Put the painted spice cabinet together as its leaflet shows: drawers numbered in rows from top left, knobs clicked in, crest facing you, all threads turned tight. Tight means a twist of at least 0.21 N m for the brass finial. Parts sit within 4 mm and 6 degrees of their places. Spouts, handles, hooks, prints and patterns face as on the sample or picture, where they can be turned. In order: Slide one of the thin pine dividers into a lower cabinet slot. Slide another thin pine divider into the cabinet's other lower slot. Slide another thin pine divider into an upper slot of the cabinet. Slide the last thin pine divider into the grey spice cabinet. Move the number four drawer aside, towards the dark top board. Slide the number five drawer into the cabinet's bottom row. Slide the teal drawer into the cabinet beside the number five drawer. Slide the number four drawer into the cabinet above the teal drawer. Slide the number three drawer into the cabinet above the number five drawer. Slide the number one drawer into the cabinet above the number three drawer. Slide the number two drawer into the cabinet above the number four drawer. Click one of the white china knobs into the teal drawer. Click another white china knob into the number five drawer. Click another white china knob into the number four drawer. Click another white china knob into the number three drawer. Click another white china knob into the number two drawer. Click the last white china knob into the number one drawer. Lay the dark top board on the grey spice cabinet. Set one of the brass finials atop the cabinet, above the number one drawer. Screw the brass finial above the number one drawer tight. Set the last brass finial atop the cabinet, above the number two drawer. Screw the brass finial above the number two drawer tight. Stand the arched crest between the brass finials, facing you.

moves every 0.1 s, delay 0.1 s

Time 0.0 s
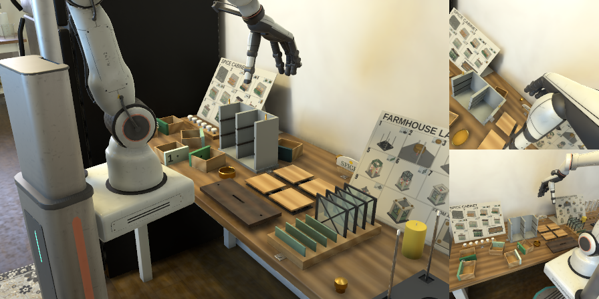C523 R531584594500600499574501567136t521485675i530648677m506649678r482650673l460647646e417512523

hold
B496503496
B487512486
R498499499 B476523474
B467531465
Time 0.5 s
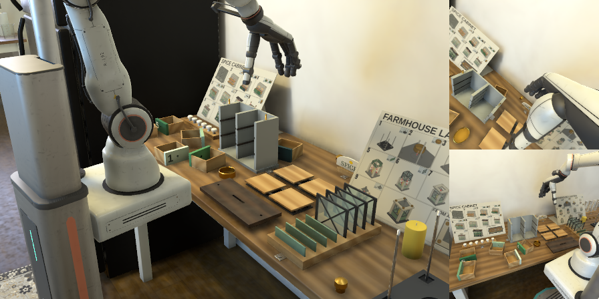C523 R529584591499600499576501565136t521485675i530648677m506649678r482650673l460647646e414512523

B462535460
B462535460
B469529467
B479520477
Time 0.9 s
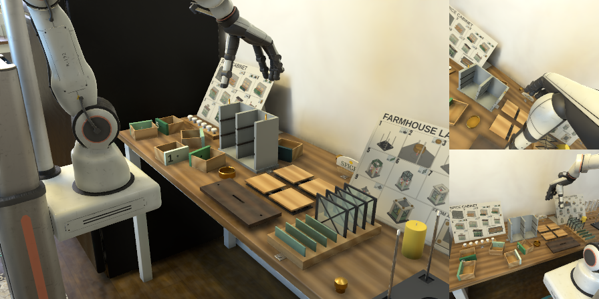C523 R513584579500600500583500555136t521484675i530648677m506649678r482650673l460647646e393512525

B490509489
hold
hold
hold
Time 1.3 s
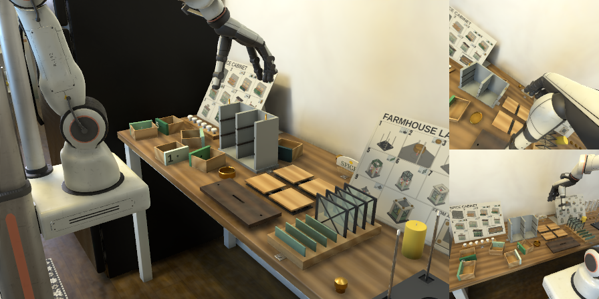C523 R510584576500600500585500553136t521484675i530648677m506649678r482650673l460647646e385512527

hold
hold
hold
hold
R500501500
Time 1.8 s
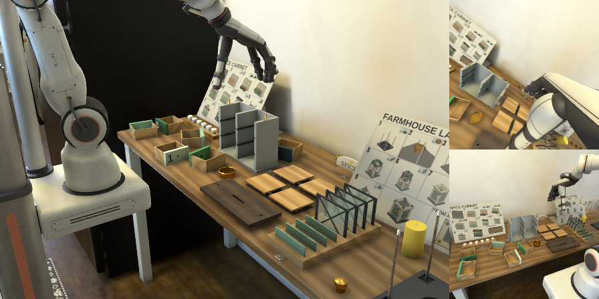C523 R510584576500600499585501553136t521484675i530648677m506649678r482650673l460647646e386512527

R500505500e500505500
R500512499e500512500
R500518499e500518500
R500522499e500520500
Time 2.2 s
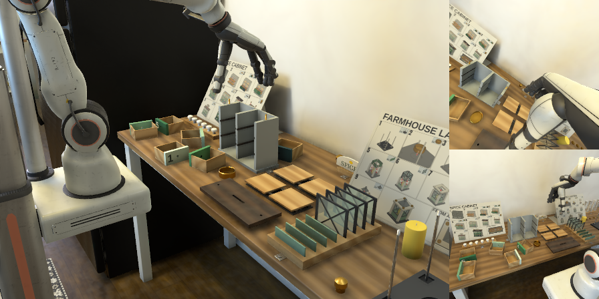C523 R510588576500600499585501553136t521484675i530648677m506649678r482650673l460647646e386515527

R499525500e500521500
R499523500e500521500
R500521500e500521500
R500519500e500520500
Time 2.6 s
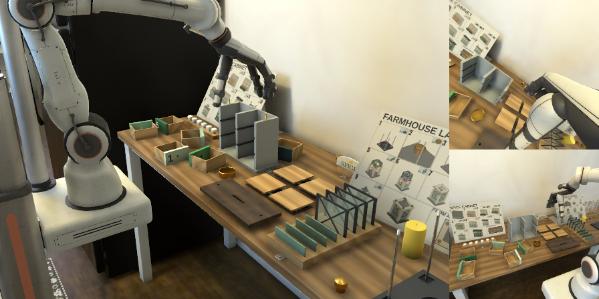C523 R510598577500600499585501553136t521484675i530648677m506649678r482650673l460647646e386524527

R500519499e500520500
R500520499e500521500
R500520500e500521500
R500519500e500520500
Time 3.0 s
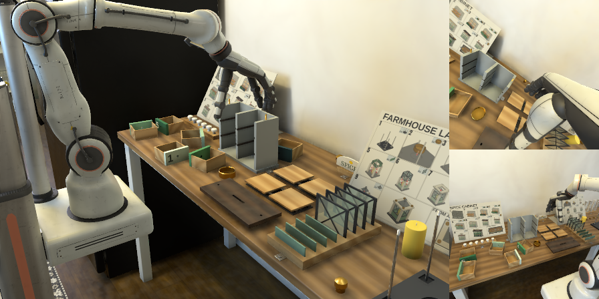C523 R510607576500600499585501553136t521484675i530648677m506649678r482650673l460647646e386533527

R500520499e500520500
R500520499e500520500
R499519500e500520500
R499518500e500520500
